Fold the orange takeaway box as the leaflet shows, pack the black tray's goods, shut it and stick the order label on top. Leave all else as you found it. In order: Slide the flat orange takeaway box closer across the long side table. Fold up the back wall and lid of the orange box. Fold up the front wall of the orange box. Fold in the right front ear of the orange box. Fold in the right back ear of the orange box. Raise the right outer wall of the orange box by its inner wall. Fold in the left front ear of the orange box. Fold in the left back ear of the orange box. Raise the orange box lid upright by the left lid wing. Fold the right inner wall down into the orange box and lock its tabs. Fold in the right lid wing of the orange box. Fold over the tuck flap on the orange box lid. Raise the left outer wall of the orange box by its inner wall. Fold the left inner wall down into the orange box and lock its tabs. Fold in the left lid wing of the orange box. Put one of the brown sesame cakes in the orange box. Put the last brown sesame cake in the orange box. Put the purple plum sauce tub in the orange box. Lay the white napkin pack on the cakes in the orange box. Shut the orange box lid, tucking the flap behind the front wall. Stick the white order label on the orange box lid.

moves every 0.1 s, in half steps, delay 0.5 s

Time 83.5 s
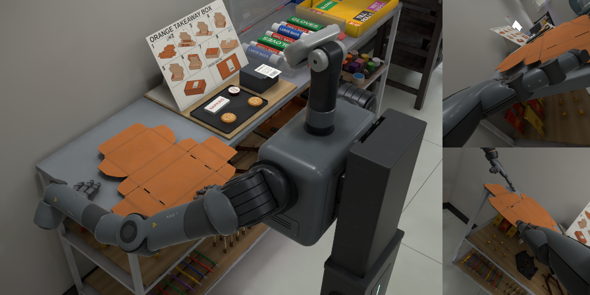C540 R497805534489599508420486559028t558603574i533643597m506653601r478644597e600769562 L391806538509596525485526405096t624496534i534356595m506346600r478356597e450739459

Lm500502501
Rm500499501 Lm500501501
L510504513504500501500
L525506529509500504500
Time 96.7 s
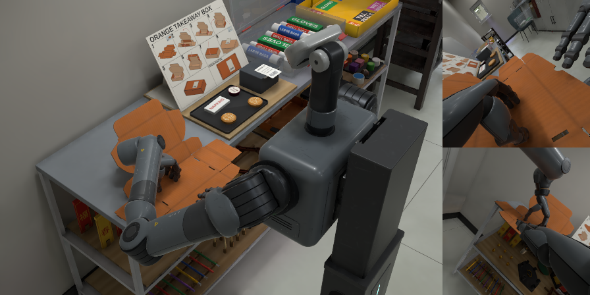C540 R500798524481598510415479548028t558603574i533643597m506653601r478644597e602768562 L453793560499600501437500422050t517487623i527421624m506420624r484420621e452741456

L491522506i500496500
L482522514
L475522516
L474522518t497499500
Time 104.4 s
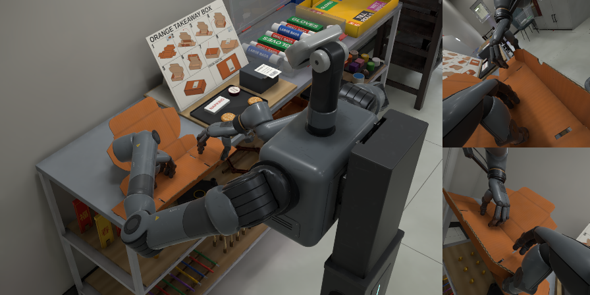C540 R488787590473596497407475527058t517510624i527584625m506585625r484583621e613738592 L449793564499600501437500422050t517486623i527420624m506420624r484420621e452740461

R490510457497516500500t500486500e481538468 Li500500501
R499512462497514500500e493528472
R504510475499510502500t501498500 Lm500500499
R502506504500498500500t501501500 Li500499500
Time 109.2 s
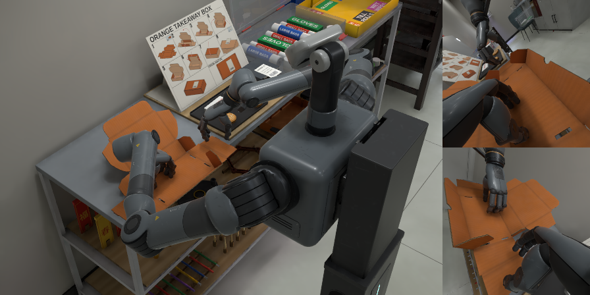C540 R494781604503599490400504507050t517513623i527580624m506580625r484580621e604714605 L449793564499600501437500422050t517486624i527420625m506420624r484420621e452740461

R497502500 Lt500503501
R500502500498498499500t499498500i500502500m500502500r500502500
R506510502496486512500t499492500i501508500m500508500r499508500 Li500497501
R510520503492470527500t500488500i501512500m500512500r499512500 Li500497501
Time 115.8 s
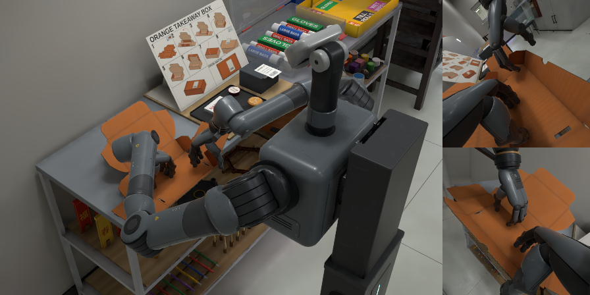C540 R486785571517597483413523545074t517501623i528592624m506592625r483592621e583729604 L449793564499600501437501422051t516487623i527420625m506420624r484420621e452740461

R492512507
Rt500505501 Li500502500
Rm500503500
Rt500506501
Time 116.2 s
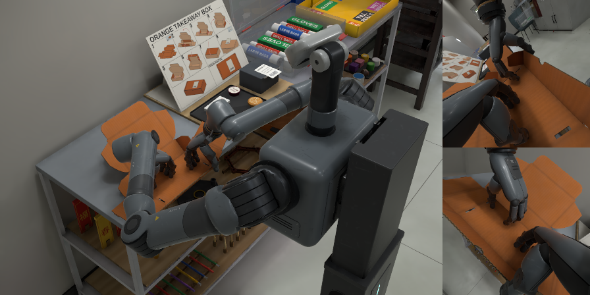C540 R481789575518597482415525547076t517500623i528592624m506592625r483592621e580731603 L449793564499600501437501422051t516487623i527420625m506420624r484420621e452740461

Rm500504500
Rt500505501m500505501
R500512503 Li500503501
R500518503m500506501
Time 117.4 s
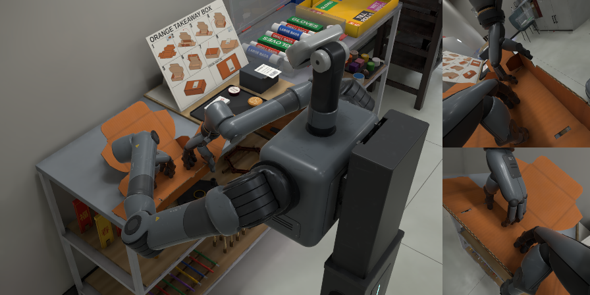C540 R479791576516597484414522547071t517502624i528591624m506589624r483592621e579732603 L449793564499600502437501422050t517486624i527420625m506420624r484420621e452740461

R500524503m500514501 L497484498t503498500i500502500
Rm500515501 L495460496500496497500t501499500
R503526502t500500499i500504499m500516501 L495448494500490497500t499501500i500498500
Rm500517501 L492456474502476497500t498502500
R503524502m500518501 L490464454505460494500i500498500
Ri500504499m500519500 L489470442504450491500
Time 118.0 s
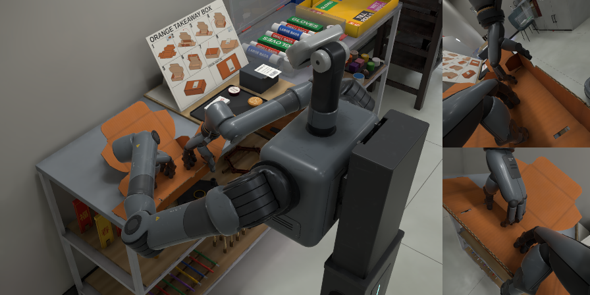C540 R479791576516597484414521547071t516502624i528591625m506588624r483592621e579732603 L449793563499600501437500422048t517485624i526422624m506420624r484420621e452740461

Rt500500501m500520500 L490474437506448489500
Rm500521500 L492484434509448492500
Rt501500501m500522500 L494496432510448493500
Rt501500500i500501500m500522499 L495506428515448494500
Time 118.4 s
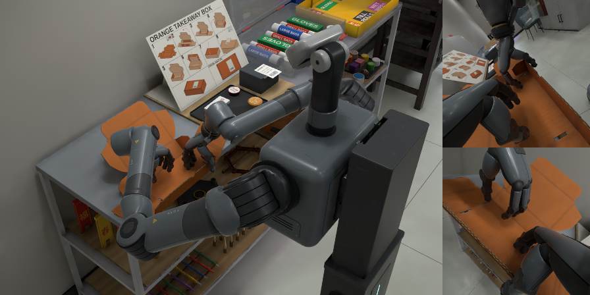C540 R479791576515598484414521547071t516502623i528591625m506588624r483592621e579732602 L448783560500600501445501417048t518485624i526421625m506420624r484420621e450738455

Ri500498500m500523499 L496512426516450495500
Rm500524499 L500518434516454495500
Ri500497500m500524499 L502524448515458497500
Rm500524499 L507538478508472499500
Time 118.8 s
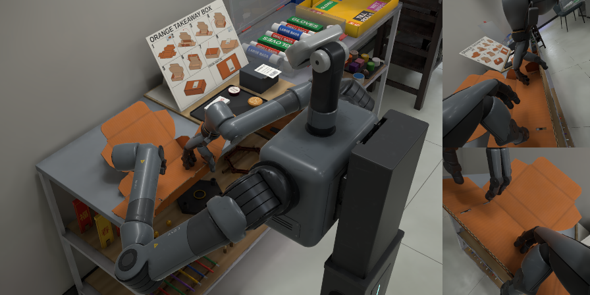C540 R479791576515598484414521547074t516501624i528594624m506588624r483592621e579732603 L447777546504600508481509402050t517486624i527420625m506420624r484420621e453739432

Rm500525499 L513550510503486500500
L505552529500492500500
Rm500524499 L496544535498494499500
Rt499501500 L481526535498492499500
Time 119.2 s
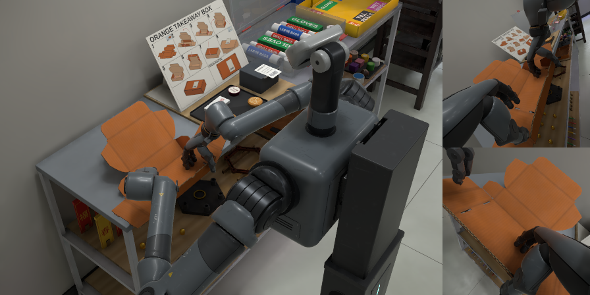C540 R479791576516598484414521547075t517501623i528594624m506590624r483592621e579732603 L447778531503598521518521404050t517486624i527420625m506420624r484420621e467742410

L469508534500490497500
L467498537501488498500
L468494541501486498500
L480492545500484497500
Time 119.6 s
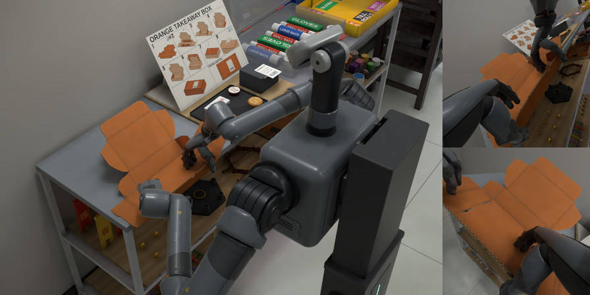C540 R479791576515598484414521547074t517501623i528592624m506591624r483592621e579732603 L449786530500596526533525409050t517486624i527420625m506420624r484420621e478751409

L490492550500484497500
Rm500515500 L504494551502484497500t500498500
Rm500510501 L516498545502482497500
Rm500506501 L529500537501482498500t501497500
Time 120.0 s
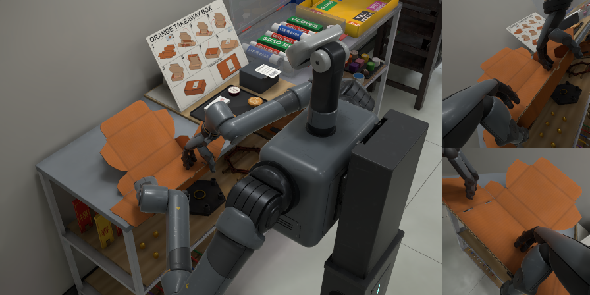C540 R479791576515598485414521547075t517501623i528592624m506593624r483592621e579732603 L444789537499596526539525412051t517487624i527420625m506420624r484420621e477757417

Rm500504502 L535502529501484498500t501496499
Rt500499500m500501502 L534506521501486498500
Rm500499502 L524506511501490498500
Rm500497502 L500504500500500500500t501498500
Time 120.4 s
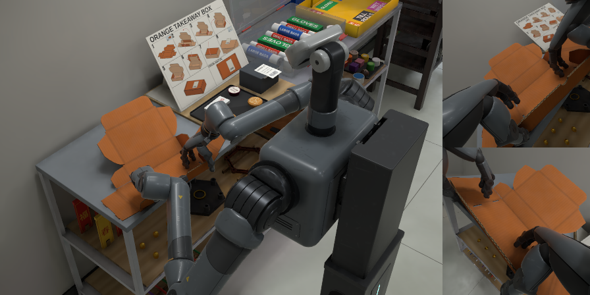C540 R479790576514598485414520547080t516501623i528592624m506604623r483592621e579732603 L442787546498596527550524417052t516489624i527420625m506420624r484420621e478763428

Rm500496502 L470502490499510502500t500500501
Rm500494502 L452502474499512502500t500501501
Rm500492502 L450500457499510502500
Rm500491502 L448502443494510498500
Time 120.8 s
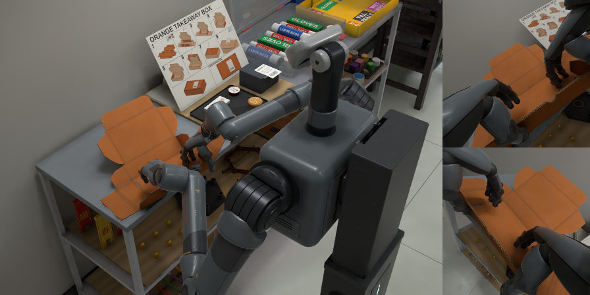C540 R479790576514598485414519547080t516501623i528592624m506604624r483592621e579732603 L450786552496596528561524424050t517486623i527420625m506420624r484420621e486768436

Rm500490502 L444504438488510493500t499498500
Rm500488502 L431510442480514487500t500499500
Rt500501500m500495502 L419514448473518482500
R511528496t501507501i500496501 L416514469473518482500
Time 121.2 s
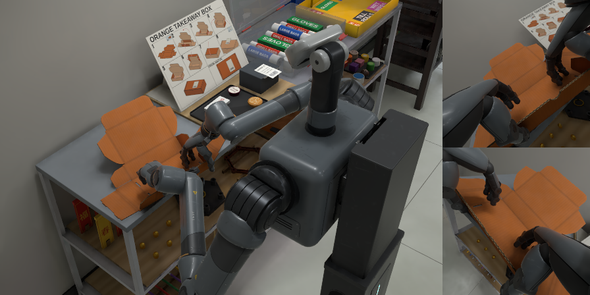C540 R478790576514598485414519547080t516501623i528592624m506602624r483592621e579732603 L446787550496596528558525422051t517488624i527420625m506420624r484420621e483767433

Rt501513501i499491501m500495501r500496500 L423512492477516485500
R512530497t501515500i499490500m500494501 L433510519480512487500
Rt500510500i500494500m500494501 L440508540483510489500
Ri500496500m500492502r500496500 L454508550487508490500
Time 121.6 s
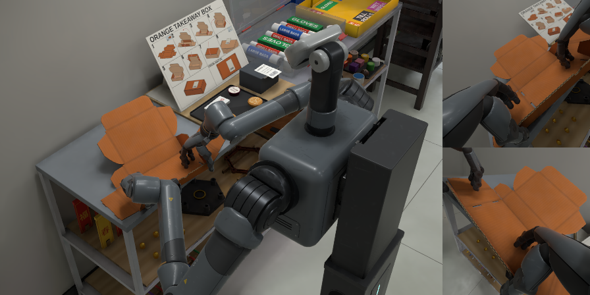C540 R478790577514598485414519547079t516501623i528592624m506601624r483592621e579732603 L434788536503598519551515416050t517486624i527420625m506420624r484420621e474757423

Ri500497500m500490502r501494500 L470508553490506493500
Rt500501500i500498500 L496508545492504497500
Rt500499500r500496500 L522508537
R514526495 L538506516500500500500
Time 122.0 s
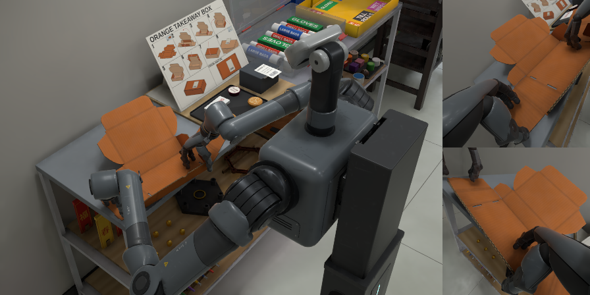C540 R478791577514598485414519547067t517510624i527585625m506601623r484590621e579733602 L418790533516599501541494409050t517486624i527420625m506420624r484420621e459747430

Ri500501500r500498500 L544502496
R514528495t500499500 L542492484500500500500m500498501
L541482486499500502500m500499500
Rt500499500 L540472497497500508500
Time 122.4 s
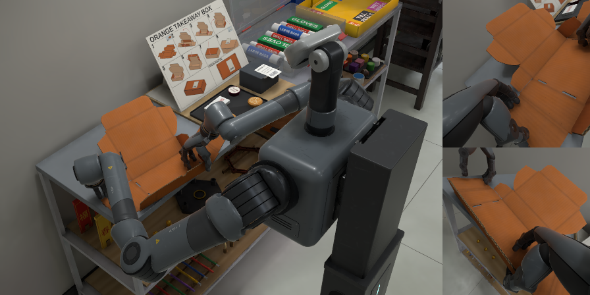C540 R478791577514598485414519547061t517513624i527580625m506600622r484584621e579733602 L412791543522597492535484408050t517486624i527420625m506420624r484420621e453743446

Ri500501500 L543470510495500514500
L544476521492498517500
R514530495 L541484532491494518500
L537494541490492520500
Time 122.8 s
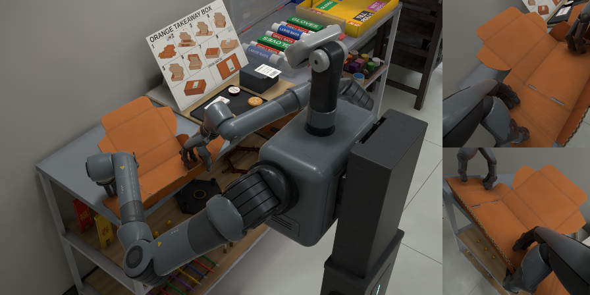C540 R478791577514598485414519547062t517511624i527581625m506599622r484582621e579733602 L421791543521597492535485408050t517486624i527420625m506420625r484420621e455746443

L533502545490492520500
L525512549490492520500e498500556
L515518549490492520500
L507518540491492516500
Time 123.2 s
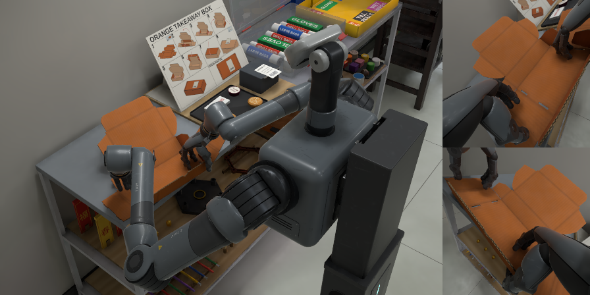C540 R478791577514598485414519547064t517510624i527582625m506599622r484581621e579733602 L430785544512599489538485409050t517486624i527420625m506420624r484420621e456746441

L502514524494496511500
L495502494501502498500
L488488463508506483500
L482482441513508477500
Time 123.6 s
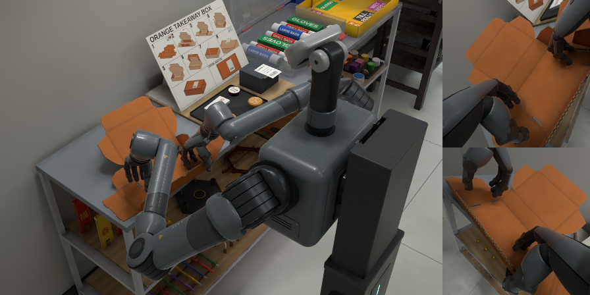C540 R478791577513598486414519547064t517510624i527582625m506599622r484581621e579733602 L436785553498598482546485412050t517486624i527420625m506420624r484420621e455747452

L479484431513510477500
R514528495 L477490427510510477500
L473496429509508479500
L466496442511498473500
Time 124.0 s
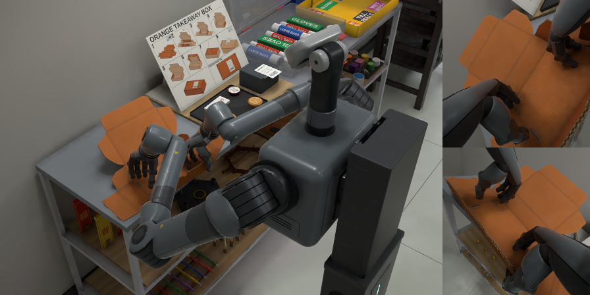C540 R478791577513598485414519547064t517510624i527582625m506599622r484581621e579733602 L437787557492597478549484414050t517486624i527420625m506420624r484420621e456747457

L459494458511490466500
L454492475513482460500
L452492484514478455500
L451492488515476454500
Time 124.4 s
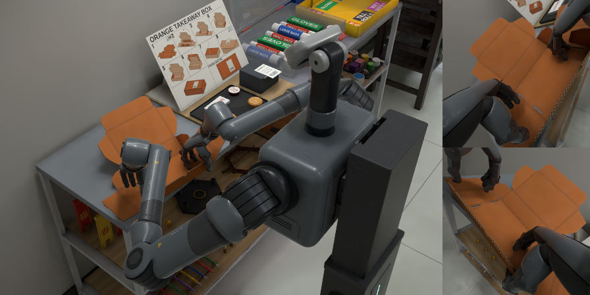C540 R478791577513598486414519547064t517510624i527582625m506599622r484581621e579733602 L434783543507599486541485410050t517486624i527420625m506420624r484420621e455746440

L451490488515476454500
L468494493511484468500
L487498500504494488500
hold
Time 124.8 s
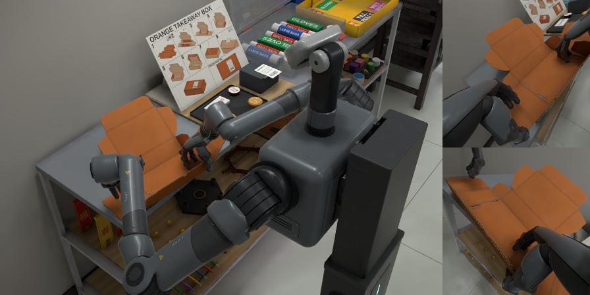C540 R478791577514598486414519547064t517510624i527582625m506599622r484581621e579733602 L426782533531595497542483411050t517486624i527420625m506420624r484420621e456744431

L500502503
hold
hold
L503514510493508520500
